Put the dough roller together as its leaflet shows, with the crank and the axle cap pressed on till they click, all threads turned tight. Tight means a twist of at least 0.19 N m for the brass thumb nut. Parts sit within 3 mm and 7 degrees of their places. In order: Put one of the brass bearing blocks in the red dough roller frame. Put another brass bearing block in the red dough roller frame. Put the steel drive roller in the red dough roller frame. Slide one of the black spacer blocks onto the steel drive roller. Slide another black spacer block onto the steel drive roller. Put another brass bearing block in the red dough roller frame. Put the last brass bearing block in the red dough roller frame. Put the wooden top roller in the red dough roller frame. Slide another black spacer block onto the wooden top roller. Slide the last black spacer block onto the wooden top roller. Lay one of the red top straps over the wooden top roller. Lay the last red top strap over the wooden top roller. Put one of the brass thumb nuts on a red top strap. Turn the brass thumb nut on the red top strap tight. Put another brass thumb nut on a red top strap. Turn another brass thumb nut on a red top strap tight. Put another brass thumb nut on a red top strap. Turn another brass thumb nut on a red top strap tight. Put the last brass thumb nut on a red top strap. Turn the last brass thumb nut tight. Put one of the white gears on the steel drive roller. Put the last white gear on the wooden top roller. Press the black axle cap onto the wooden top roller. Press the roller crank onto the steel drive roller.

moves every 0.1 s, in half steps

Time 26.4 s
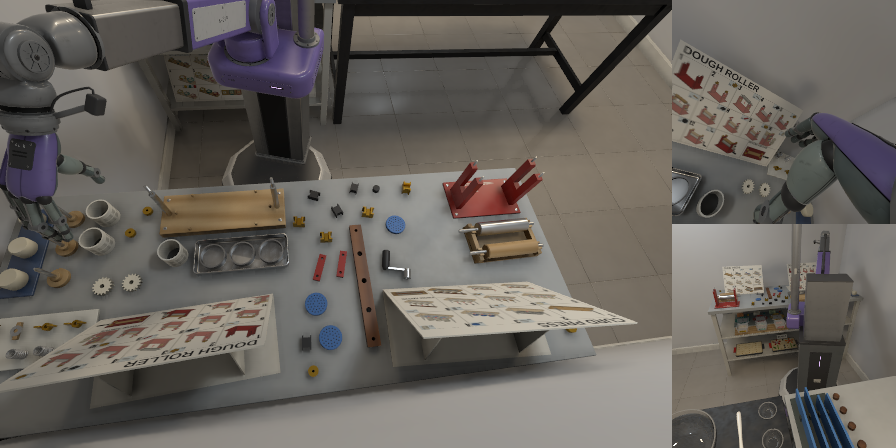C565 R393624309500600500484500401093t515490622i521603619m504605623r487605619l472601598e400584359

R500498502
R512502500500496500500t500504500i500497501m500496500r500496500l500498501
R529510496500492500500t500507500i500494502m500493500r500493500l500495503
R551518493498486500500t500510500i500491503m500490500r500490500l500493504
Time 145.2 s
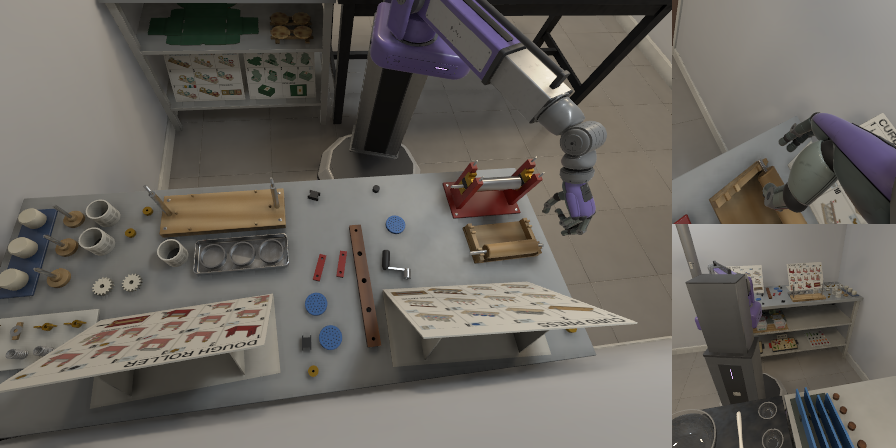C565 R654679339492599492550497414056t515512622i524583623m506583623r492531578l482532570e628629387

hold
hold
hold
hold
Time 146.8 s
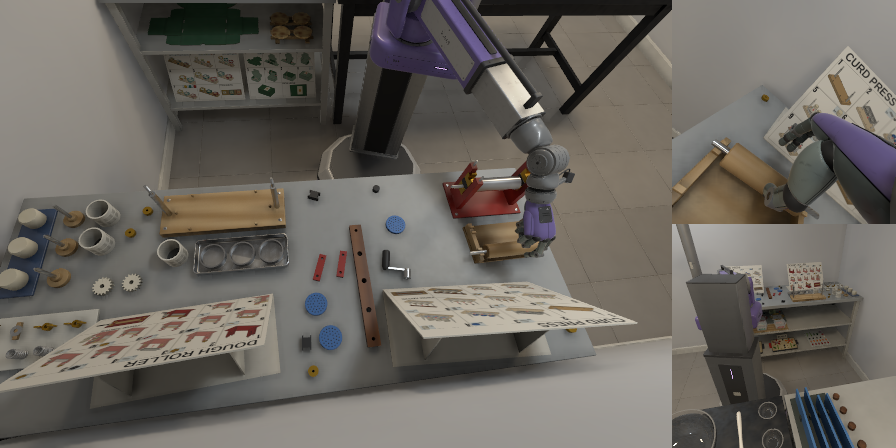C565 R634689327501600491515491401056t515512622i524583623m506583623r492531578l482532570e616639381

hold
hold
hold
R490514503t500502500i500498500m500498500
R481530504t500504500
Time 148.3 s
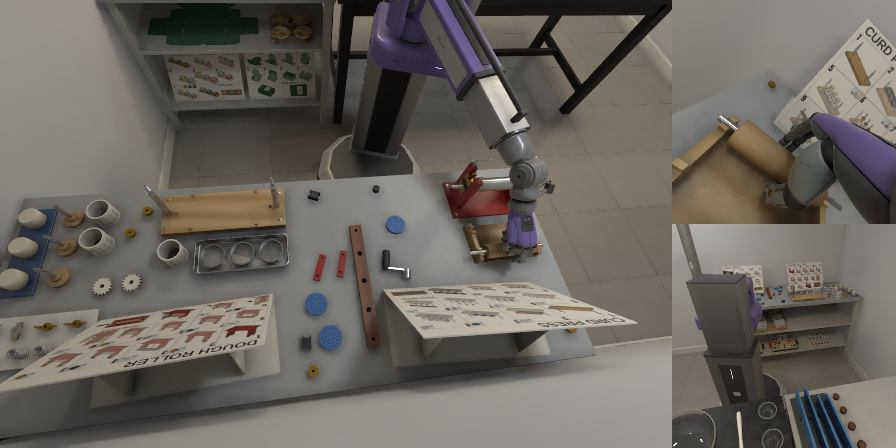C565 R632703327502600492515491401051t515515622i524580623m506581623r492531578l482532571e614651381

Rt500502500i500498500m500498500
Rt500505500i500495500m500495500
Rm500495500
Ri500495500m500495500
Ri500495500m500495500
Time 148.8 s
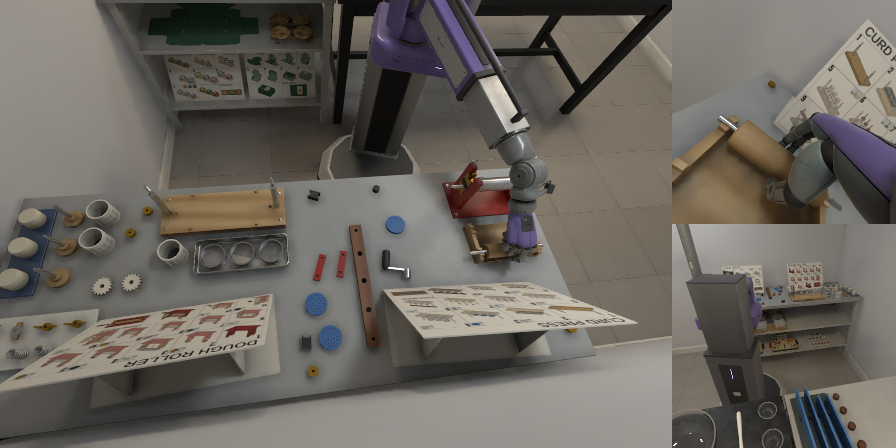C565 R632703327502600492515491401041t515519622i524575623m506575623r492531578l482532571e614651381

Ri500495500m500495500
Rt500503500i500497500m500497500
Rt500505500i500501500m500500499
Rt501505499i500497500m500497499r500500499l500501500
Rt501512497i499492499m500492498r500499496l501500497
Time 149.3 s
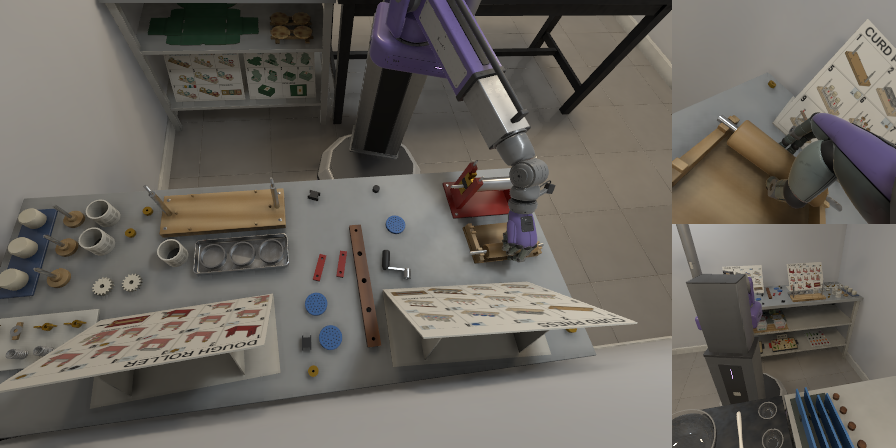C565 R632703327502600492515491401037t515521622i524573623m506573623r492531578l482532571e614651381

Rt502519494i499487497m500488496l502499496
Rt502520494m500488496r500499496
Rt502522494i499487498m499487497r500499496l502500496
Rm499488497r500499496l502499496
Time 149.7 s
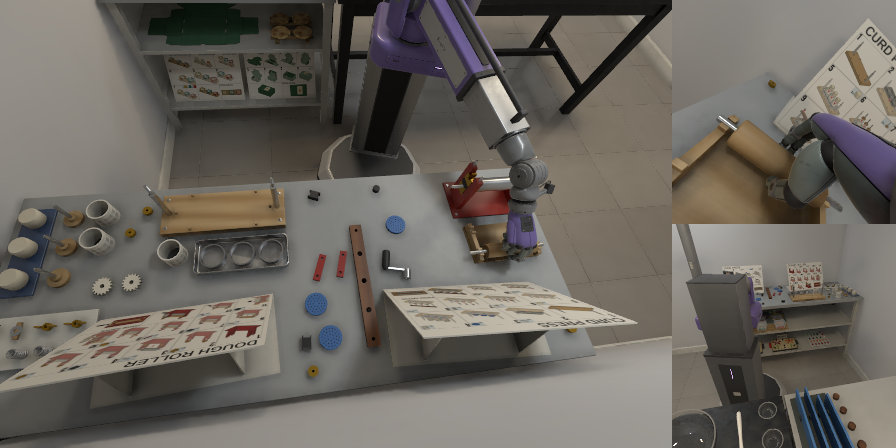C565 R632703327502600492515491401034t515522622i524571623m507571623r492530574l483531566e614651381

Rr500499496l501499496
Rr500499496l501499496
hold
Rr500499496l500500498
R498488502
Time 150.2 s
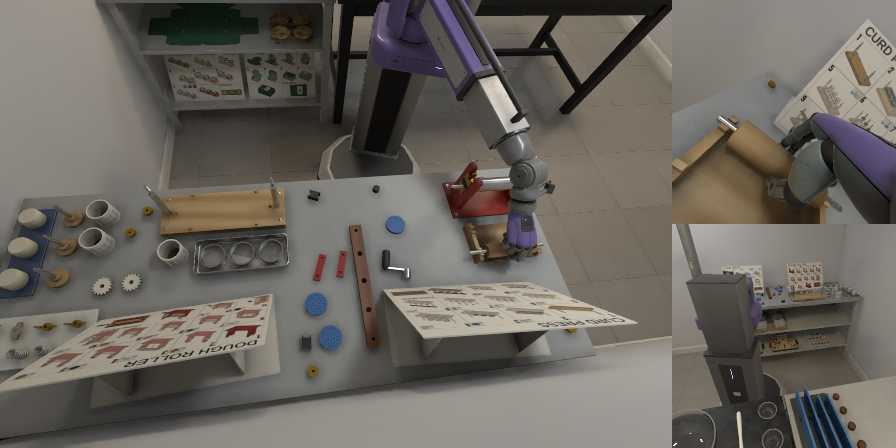C565 R632703327502600492515491401034t515521622i524570623m506570623r492528569l484530560e614651381

R498470502r500500496l500501498
R498452502
R497442504
R499436504r500500497l500500499
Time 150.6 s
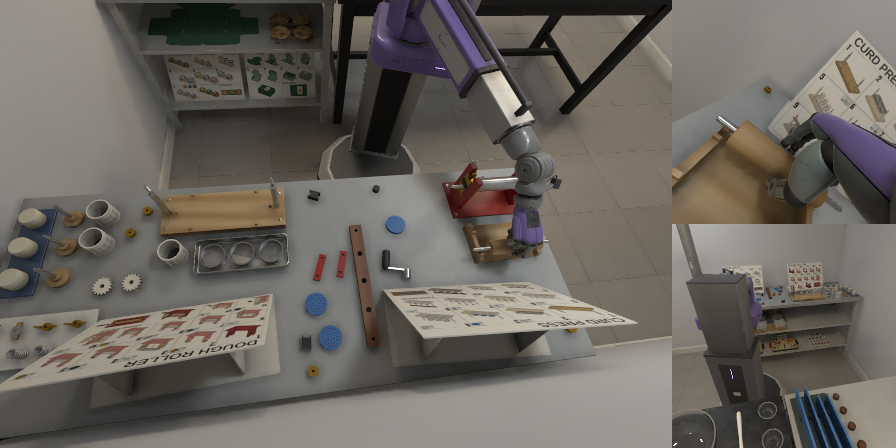C565 R632695327502600491515491401034t515521622i524570623m506570623r492528566l483531557e614644382

R499434504
R496424516504502501500
R489418535512502500500
R484422558518502498500
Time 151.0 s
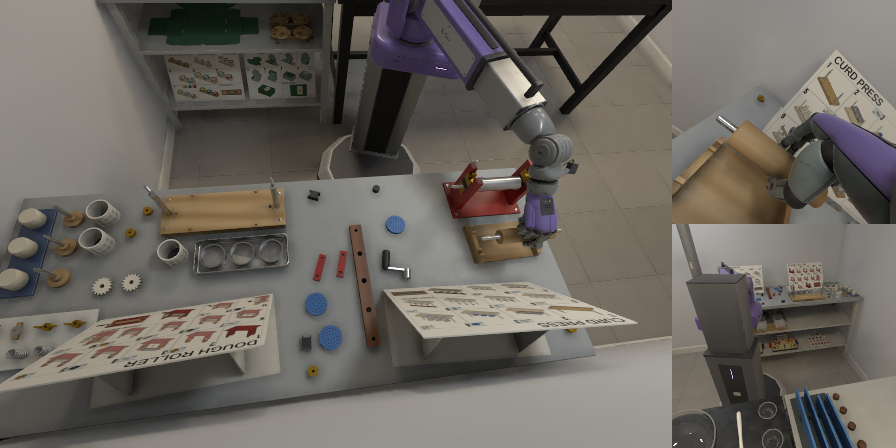C565 R631680330502600495514495401034t515521622i524570623m506570623r492528564l483531556e613631383

R479434578524502499500
R479444592529502498500
R481450598531502498500
R481454598529500498500
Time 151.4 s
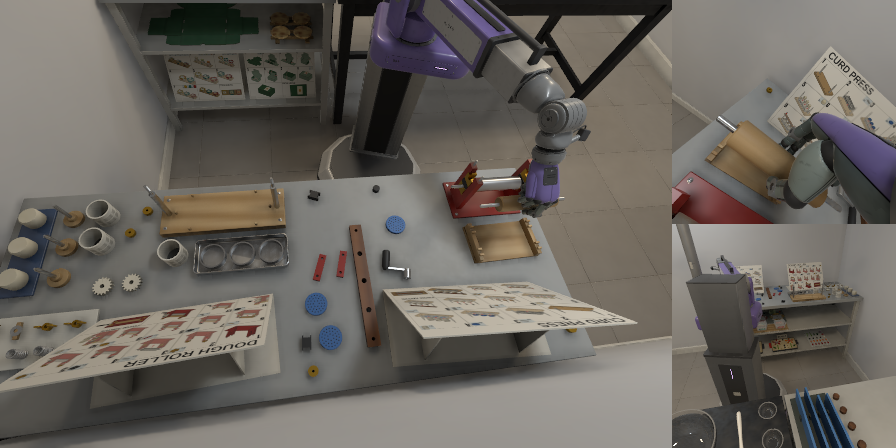C565 R628668349503599513512513402034t515521622i524570623m506570623r492528564l483531556e610617393

R483456597529498498500
R484464591527496498500
R485478579524496499500
R488496559518496498500
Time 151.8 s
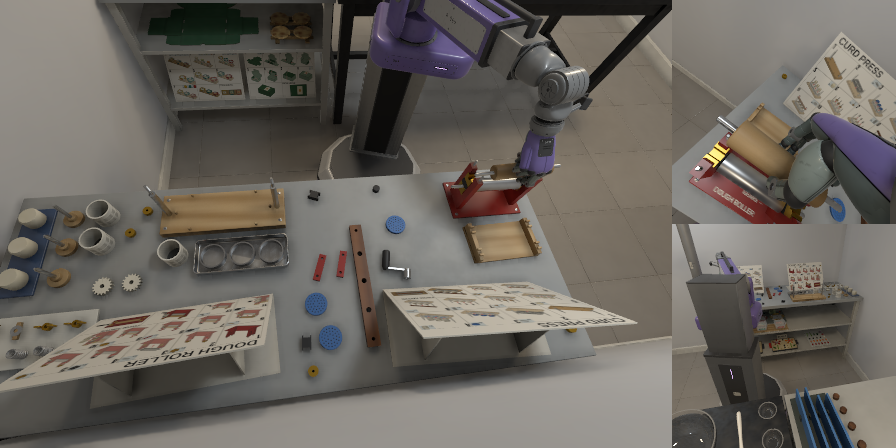C565 R625662367504595530514529405034t515521622i524570623m506570623r492528564l483531556e606610402

R493514539512498500500
R495518520
hold
R498500502
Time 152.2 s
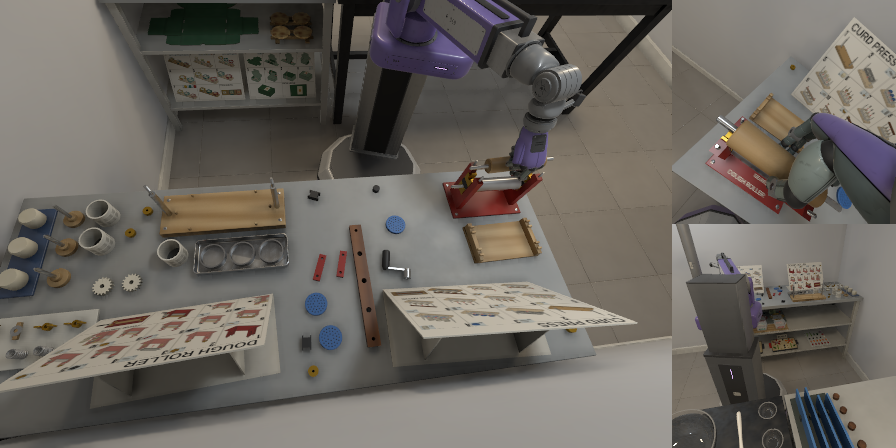C565 R624664373504594535515534407034t515521622i524570623m506570623r492528564l483531556e605612404

hold
hold
R498512502501502504500
R496526501501502510500
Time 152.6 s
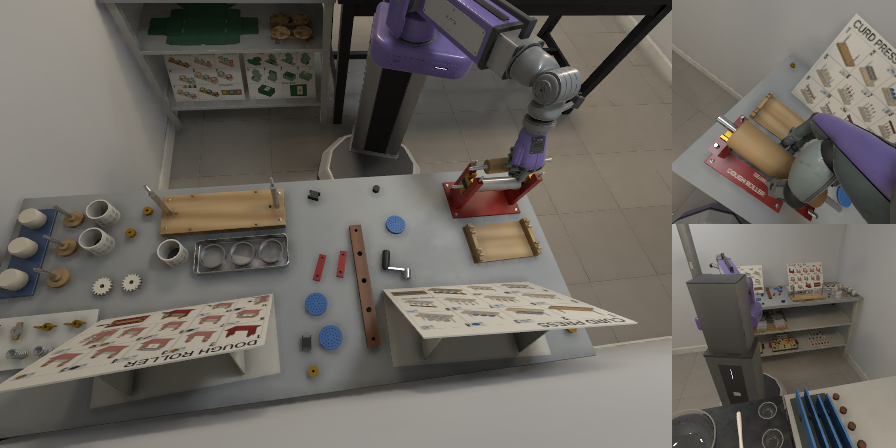C565 R624667373502593535514535407034t515521622i524570623m506570623r492528564l483531556e605613404

R498528502499502508500
R498524502
R498524502
R496522501
